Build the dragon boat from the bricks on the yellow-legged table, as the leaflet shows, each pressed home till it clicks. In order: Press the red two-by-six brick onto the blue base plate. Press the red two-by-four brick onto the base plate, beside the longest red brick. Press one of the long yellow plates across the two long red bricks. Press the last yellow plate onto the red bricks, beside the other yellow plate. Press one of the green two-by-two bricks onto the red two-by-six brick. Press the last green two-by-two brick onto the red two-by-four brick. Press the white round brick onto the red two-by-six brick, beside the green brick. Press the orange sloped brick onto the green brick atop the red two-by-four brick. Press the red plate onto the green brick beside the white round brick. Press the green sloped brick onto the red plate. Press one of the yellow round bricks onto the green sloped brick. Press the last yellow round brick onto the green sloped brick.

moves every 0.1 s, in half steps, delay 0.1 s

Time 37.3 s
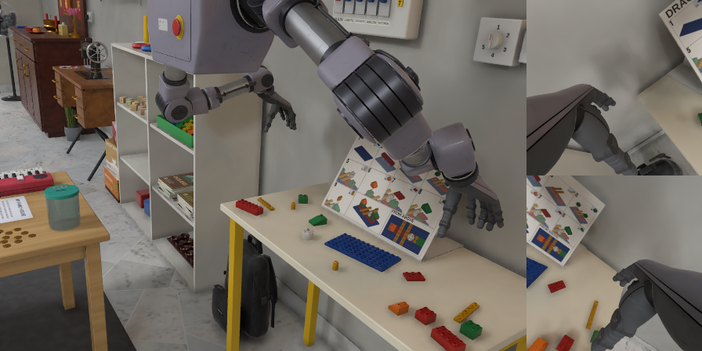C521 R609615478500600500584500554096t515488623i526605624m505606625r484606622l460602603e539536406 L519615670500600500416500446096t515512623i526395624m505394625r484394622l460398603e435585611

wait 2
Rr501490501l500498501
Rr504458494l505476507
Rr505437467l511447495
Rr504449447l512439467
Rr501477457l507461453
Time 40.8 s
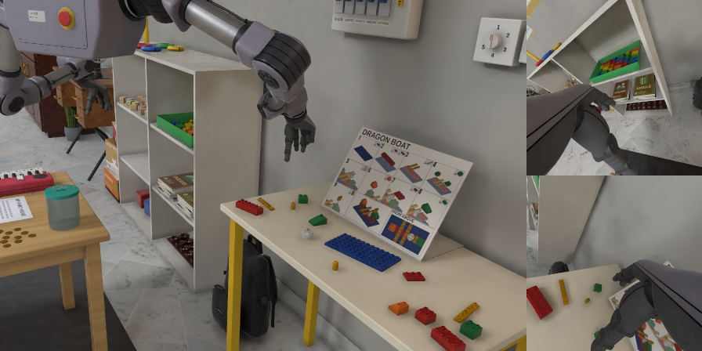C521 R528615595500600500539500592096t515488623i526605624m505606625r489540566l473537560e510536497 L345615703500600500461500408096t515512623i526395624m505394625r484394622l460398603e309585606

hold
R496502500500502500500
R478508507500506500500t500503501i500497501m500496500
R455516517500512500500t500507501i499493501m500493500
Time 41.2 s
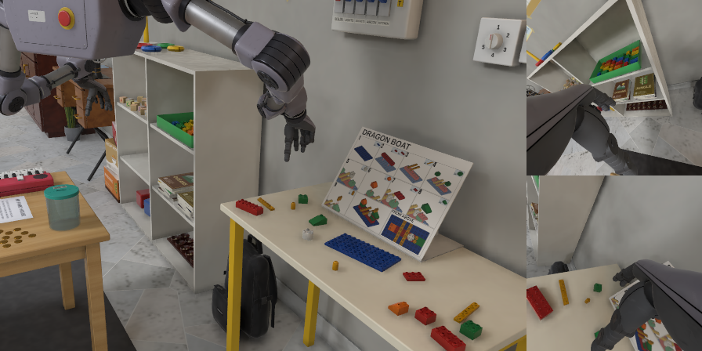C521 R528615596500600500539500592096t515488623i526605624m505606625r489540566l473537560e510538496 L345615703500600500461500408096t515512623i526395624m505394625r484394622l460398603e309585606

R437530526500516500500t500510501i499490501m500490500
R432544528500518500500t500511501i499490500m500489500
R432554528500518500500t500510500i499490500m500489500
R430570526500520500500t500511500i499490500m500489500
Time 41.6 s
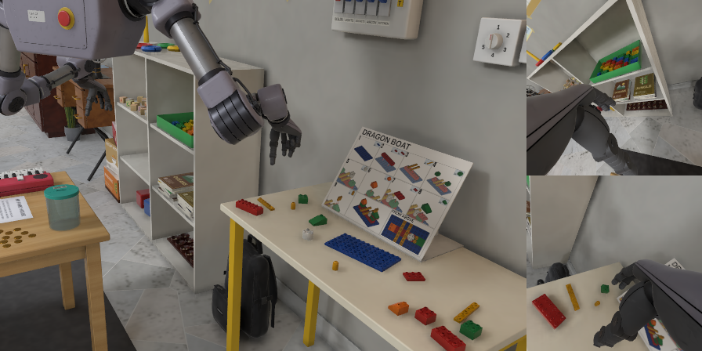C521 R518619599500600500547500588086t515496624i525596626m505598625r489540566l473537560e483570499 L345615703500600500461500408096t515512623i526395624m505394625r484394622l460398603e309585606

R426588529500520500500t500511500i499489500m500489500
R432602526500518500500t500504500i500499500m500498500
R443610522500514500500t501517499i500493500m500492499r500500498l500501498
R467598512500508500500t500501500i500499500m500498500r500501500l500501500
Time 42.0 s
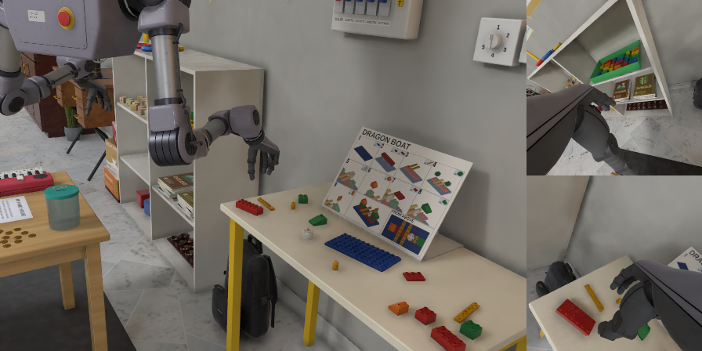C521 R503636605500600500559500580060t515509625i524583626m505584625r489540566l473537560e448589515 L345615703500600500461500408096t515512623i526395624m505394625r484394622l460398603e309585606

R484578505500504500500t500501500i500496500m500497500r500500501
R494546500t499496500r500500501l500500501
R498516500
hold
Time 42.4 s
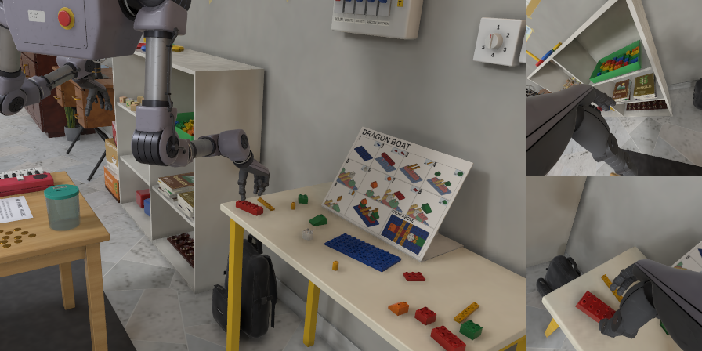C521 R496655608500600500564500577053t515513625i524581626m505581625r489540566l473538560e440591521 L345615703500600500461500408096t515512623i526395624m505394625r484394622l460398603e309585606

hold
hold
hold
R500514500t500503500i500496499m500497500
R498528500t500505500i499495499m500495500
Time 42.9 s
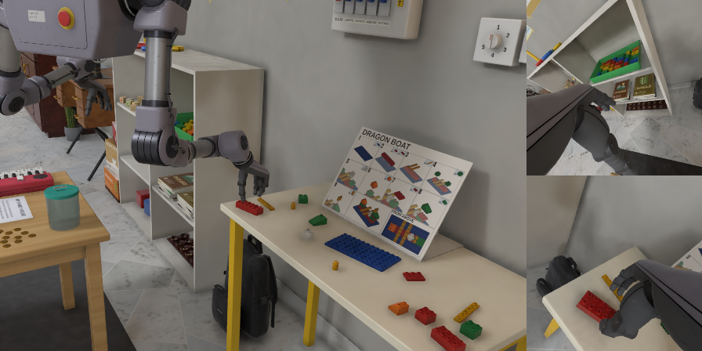C521 R496656608500600500564500577052t515513624i523580626m505581625r489540566l473538560e440591521 L345615703500600500461500408096t515512623i526395624m505394625r484394622l460398603e309585606

R498534500t500505500i500495500m500495500
R498534498t500504500i500496500m500495500
R500526500t500504500i500496500m500495500
R500518500t500504500i500495500m500495500
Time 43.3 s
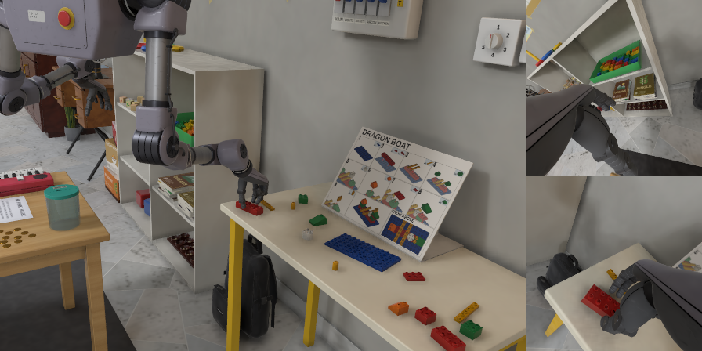C521 R496663608499600500564500577041t515519624i523574625m505575625r489540566l473538560e440591523 L345615703500600500461500408096t515512623i526395624m505394625r484394622l460398603e309585606

R500510500t500504500i500496500m500495500
R500504500t500504500i500496500m500495500
Rt500504500i500495500m500495500
Rt500505500m500495500
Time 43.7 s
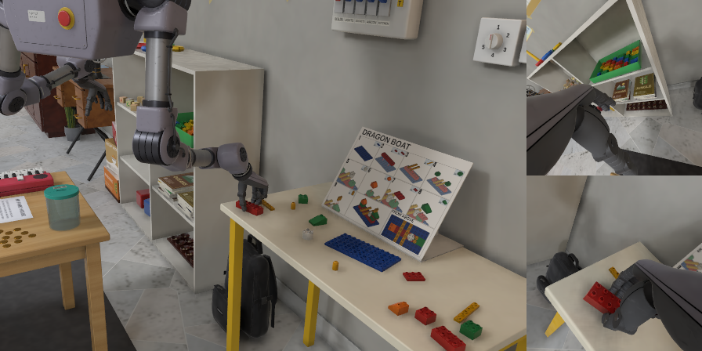C521 R496665608500600500564500577031t515523625i522569625m505568625r489540566l473538560e440591524 L345615703500600500461500408096t515512623i526395624m505394625r484394622l460398603e309585606

Rt500501500i500501500m500499500
Rt502518495i499493498m500493497r500500498l500500499
Rt504534487i499484495m500485493r500500497l500500497
Rt505544479i498477492m500479490r500500497
R500494500t505542480m500479490r500500497
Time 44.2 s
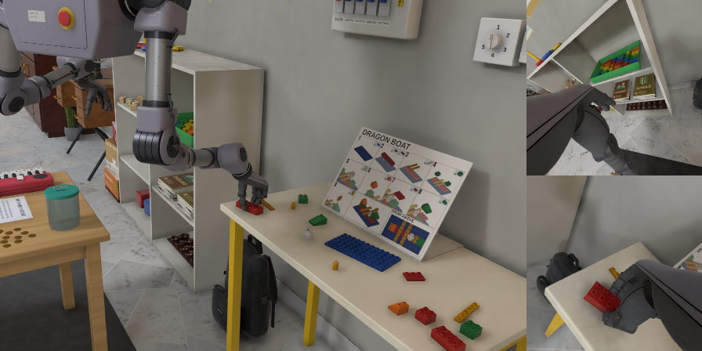C521 R496665608500600500564500577026t515526624i522568625m505567625r489540564l473538558e440591524 L345615703500600500461500408096t515512623i526395624m505394625r484394622l460398603e309585606

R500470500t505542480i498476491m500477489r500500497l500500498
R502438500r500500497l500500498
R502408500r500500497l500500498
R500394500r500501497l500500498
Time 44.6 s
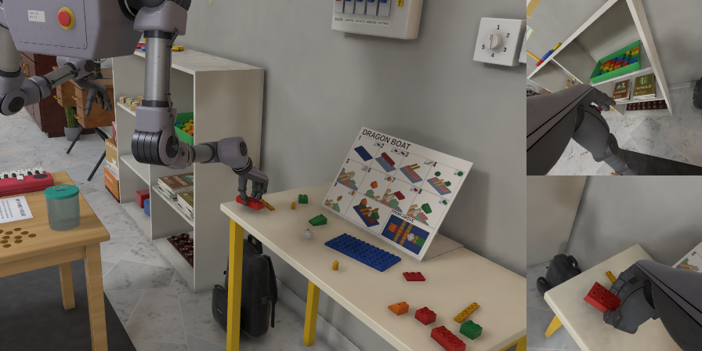C521 R496658608500600500564500577025t514527624i522567625m505567625r489540561l473538556e440591522 L345615703500600500461500408096t515512623i526395624m505394625r484394622l460398603e309585606

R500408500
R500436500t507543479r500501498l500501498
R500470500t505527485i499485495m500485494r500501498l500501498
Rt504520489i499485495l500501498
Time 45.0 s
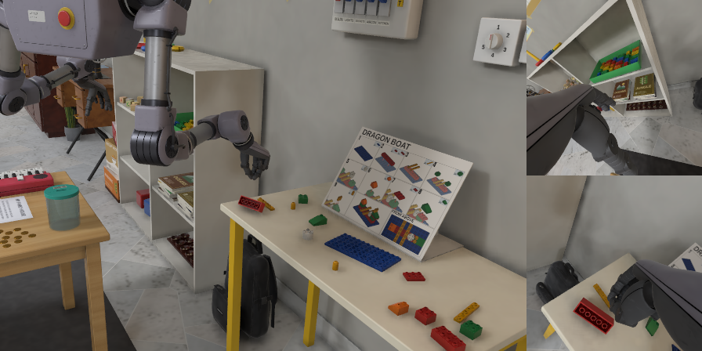C521 R496639608500600500564500577000t516550616i521556622m505551618r488541558l473538553e440590519 L345615703500600500461500408096t515512623i526395624m505394625r484394622l460398603e309585606

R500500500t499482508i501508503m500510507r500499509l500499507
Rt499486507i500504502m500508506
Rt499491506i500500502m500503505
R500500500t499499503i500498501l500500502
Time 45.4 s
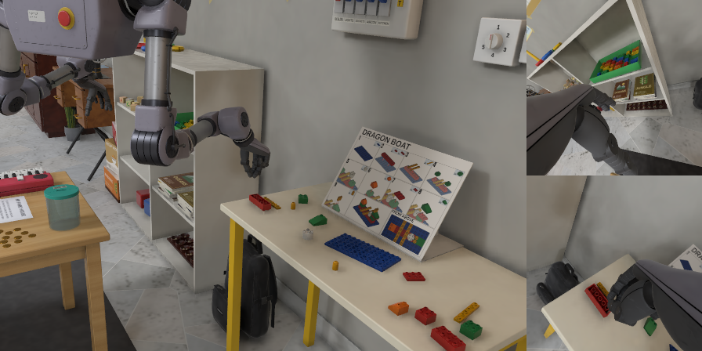C521 R496638608500600500564500577002t516541622i522560625m505556624r489540563l473538558e440590519 L345615703500600500461500408096t515512623i526395624m505394625r484394622l460398603e309585606

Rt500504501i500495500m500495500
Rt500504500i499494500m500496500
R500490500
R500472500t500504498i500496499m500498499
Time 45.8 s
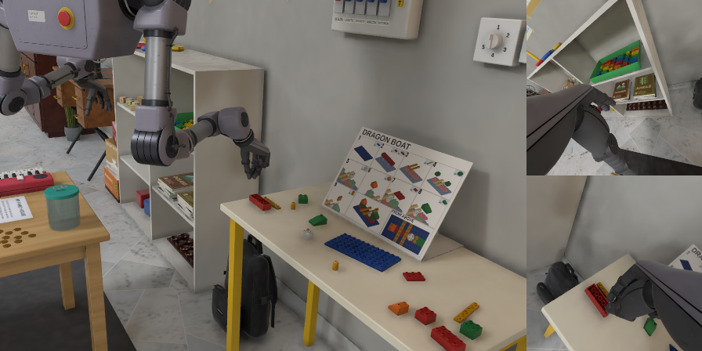C521 R496638608500600500564500577000t515541625i521556626m505552625r489540566l473538560e440590519 L345615703500600500461500408096t515512623i526395624m505394625r484394622l460398603e309585606

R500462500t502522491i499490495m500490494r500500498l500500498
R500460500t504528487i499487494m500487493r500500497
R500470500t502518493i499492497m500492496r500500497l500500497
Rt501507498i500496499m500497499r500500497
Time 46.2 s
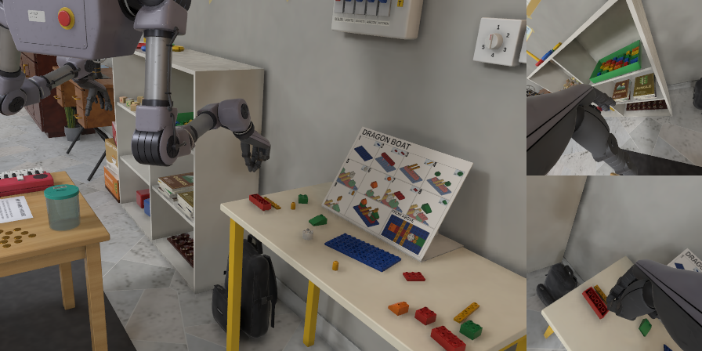C521 R496631608500600500564500577000t515545623i521553625m505549624r489540564l473538558e441590519 L345615703500600500461500408096t515512623i526395624m505394625r484394622l460398603e309585606

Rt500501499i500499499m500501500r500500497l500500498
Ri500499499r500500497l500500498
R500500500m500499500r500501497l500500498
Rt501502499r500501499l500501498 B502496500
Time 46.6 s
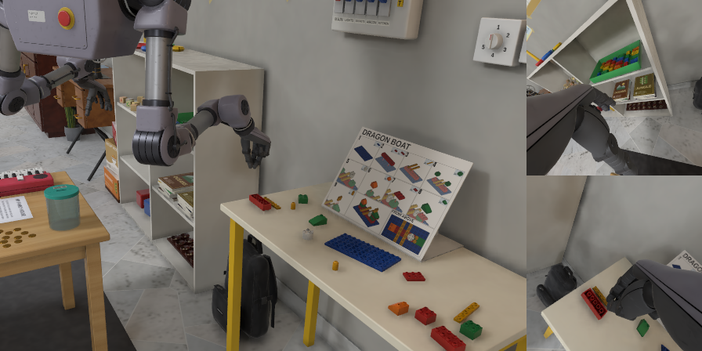C521 R496629608500600500564500577000t515544624i521554625m505551625r489541560l473538555e441590519 L345615703500600500461500408096t515512623i526395624m505394625r484394622l460398603e309585606

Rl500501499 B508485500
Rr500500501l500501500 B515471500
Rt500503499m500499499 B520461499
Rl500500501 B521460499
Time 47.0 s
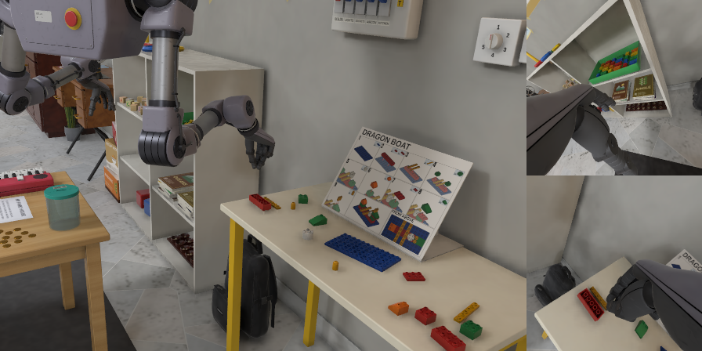C521 R502630608499600500564500577000t515543624i521554625m505550625r488541559l473539554e448590519 L351614704500600500461500408096t515512623i526395624m505394625r484394622l460398603e315585607

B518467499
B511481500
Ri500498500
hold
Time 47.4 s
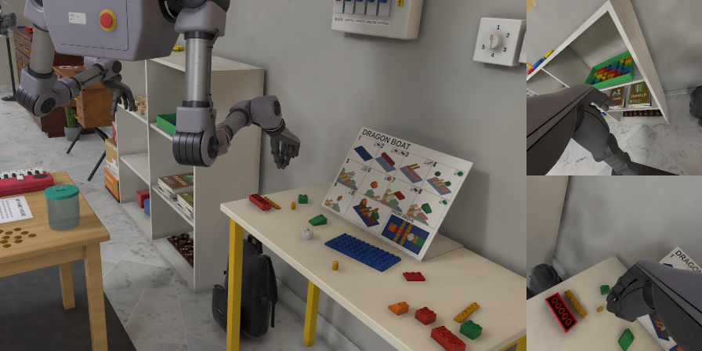C521 R520629610500600500564500577000t515543624i521554625m505550625r488541560l473539555e464590521 L369615705500600500461500408096t515512623i526395624m505394625r484394622l460398603e332585609

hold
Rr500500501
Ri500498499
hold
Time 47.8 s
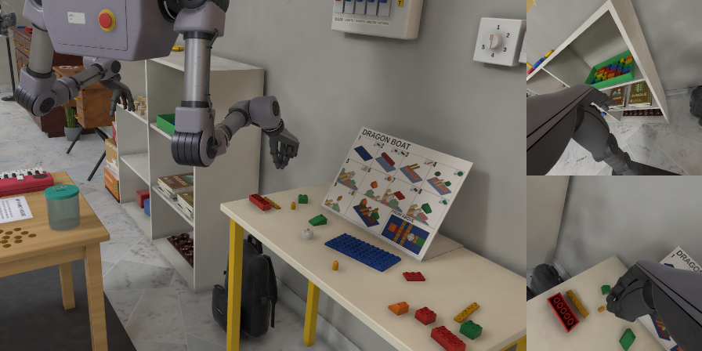C521 R518629610500600500564500577000t515543624i521554626m505550625r488541560l473539555e463590521 L368615705500600500461500408096t515512623i526395624m505394625r484394622l460398603e331585609

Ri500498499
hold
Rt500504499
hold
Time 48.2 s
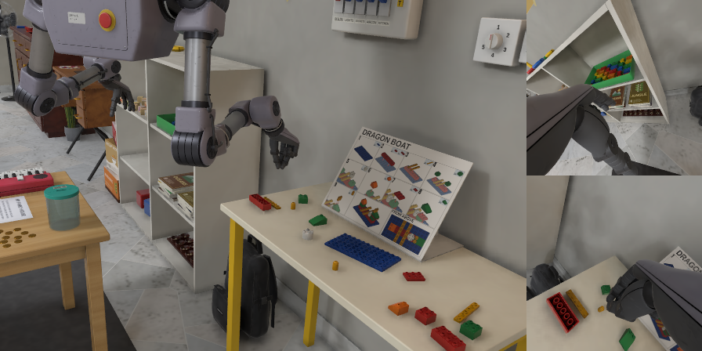C521 R518629609500600500564500577000t515543624i521554625m505550625r488541561l473539555e463590521 L368615705500600500461500408096t515512623i526395624m505394625r484394622l460398603e331585609

Rt500502500i500501500m500498499
Rt500490503i501513503m500493492
Rt499470504i502525504m500487475r500499501l500500501
Rt498460502i504542501m500490459r500499504l500499502
Rt500458497m500499462r500499505l500499504
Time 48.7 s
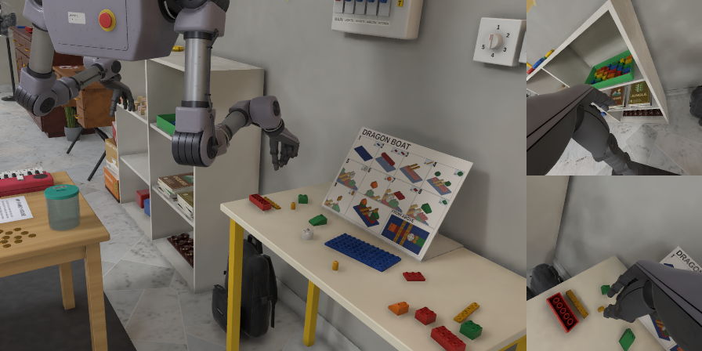C521 R518629609500600500564500577015t515526628i523573629m505539608r489541561l473539555e463590521 L368615705500600500461500408096t515512623i526395624m505394625r484394622l460398603e331585609

Rt501469495i503525495l500499504
Rt501482496
Rm500502497
Rm500502497
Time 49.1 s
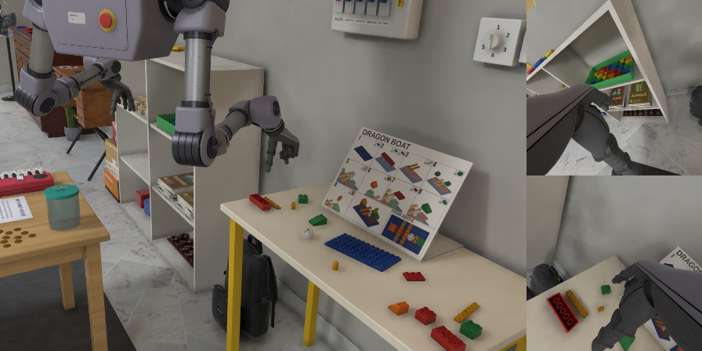C521 R518629609500600500564500577067t515489623i525601626m505542577r489540566l473538559e463590521 L368615705500600500461500408096t515512623i526395624m505394625r484394622l460398603e331585609

hold
R498500502502494504500
R496500504507482512500
R492502506509468519500
R491508509512458527500
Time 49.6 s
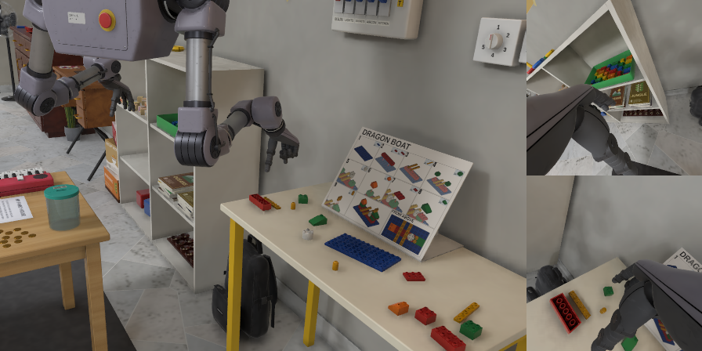C521 R517629610496600502559501580070t515488623i526601626m505544574r489540566l473538560e467590518 L367614705500600500461500408096t515512623i526395624m505394625r484394622l460398603e331585609

R489516513512452533500
R487522515510448535500
R487526517508448538500
R487532519504448540500
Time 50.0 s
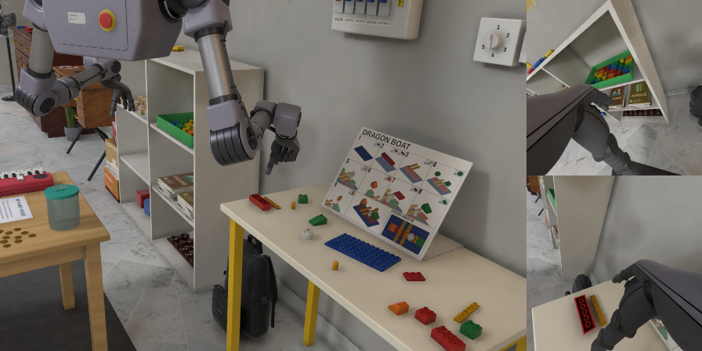C521 R515632612476597504533504594070t515488623i526601626m505544574r489540566l473538560e489584512 L368615705500600500461500408096t515512623i526395624m505394625r484394622l460398603e331585609

R487536519500450538500
R487540521496448538500
R487548521494450534500
R487556521492454531500
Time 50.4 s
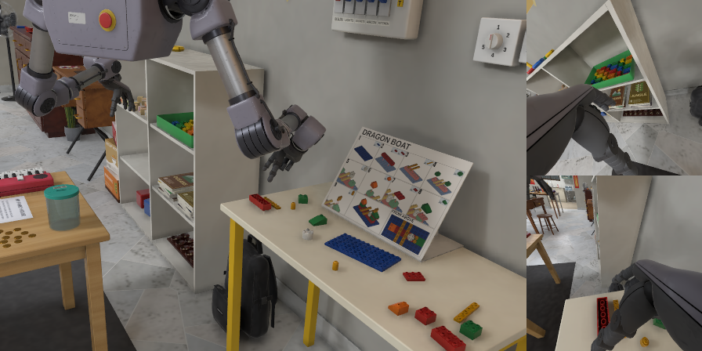C521 R510640615449585489490507599070t515488623i526601626m505544574r489540566l473538560e501584527 L368615705500600500461500408096t515512623i526395624m505394625r484394622l460398603e331585609

R485560519490460527500
R487562515491470521500
R493556508495484510500
R496536500496492504500
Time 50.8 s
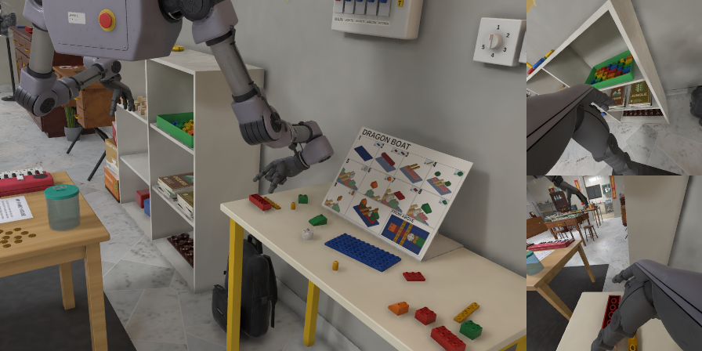C521 R507652619439572468460507591070t515488623i526601626m505544574r489540566l473538560e502584557 L368614705500600500461500408096t515512623i526395624m505394625r484394622l460398603e331585609

R500514496
R500502498500500498500
hold
hold
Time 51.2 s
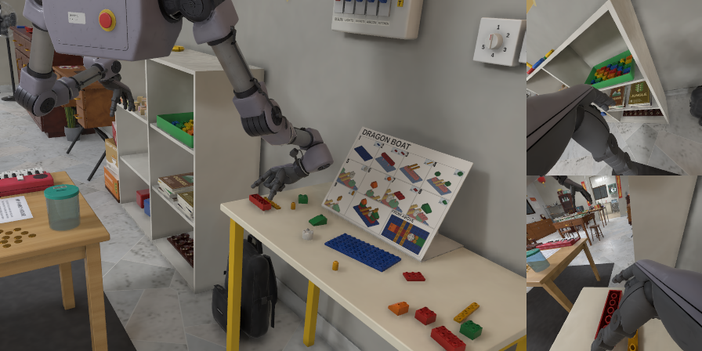C521 R507657619438570465457507590070t515488623i526601626m505544574r489540566l473538560e502582564 L368615705500600500461500408096t515512623i526395624m505394625r484394622l460398603e331585609

R502516500t500502501i500499500
R502530498t500505501i500497500
R502536500i500498500
R502536500t500507501i500501499
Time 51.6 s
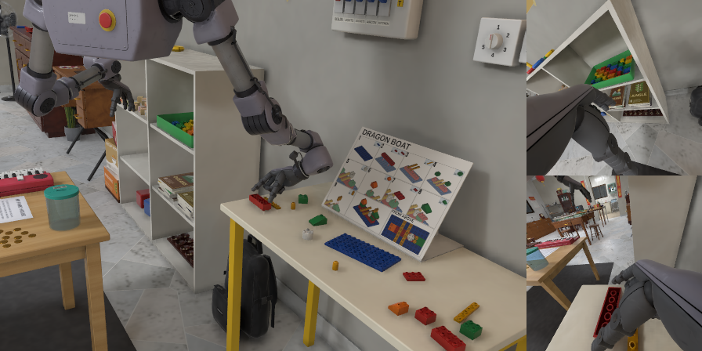C521 R507659618438571465457507590068t515488623i525599626m505544574r489540566l473538560e502581567 L368615705500600500461500408096t515512623i526395624m505394625r484394622l460398603e331585609

R502526500i500502499
R498516496t500503501i501502499e515464553
Rt497510503i500496501m500500498r500500499l500500499e508480528
Rt496515504i499489502m500500497r500500497l500500497
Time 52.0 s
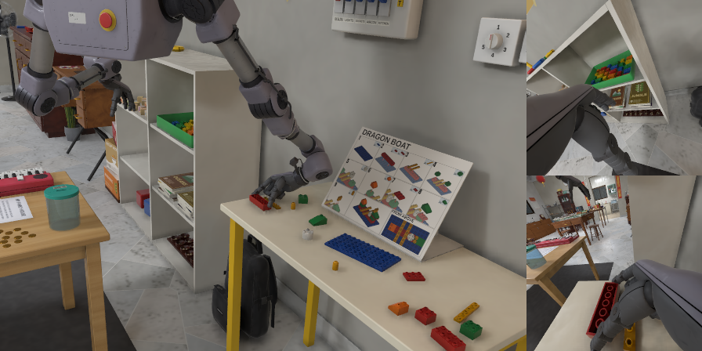C521 R507664619438570465457506590067t518490623i525600626m505544574r489540566l473538560e506572581 L368615705500600500461500408096t515512623i526395624m505394625r484394622l460398603e331585609

Rt496518504i499487502m500500497
Ri500488502m500500497r500500497
Rt497513504i500491502l500500499
Rt499504502i500498501m500500501r500500501l500500501e491518479
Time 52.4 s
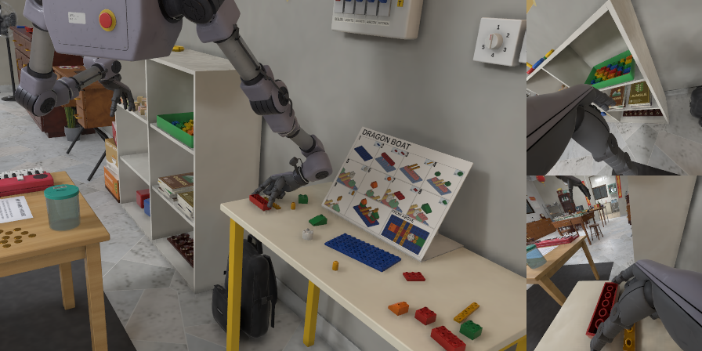C521 R507664619438570465457507590066t517490623i525599626m505544571r489540563l473538557e507571582 L368615705500600500461500408096t515512623i526395624m505394625r484394622l460398603e331585609

Rt500500499i500501500e486528465
R498506492t500500499i500502499e488524469
R498502494t500499499e495512482
hold
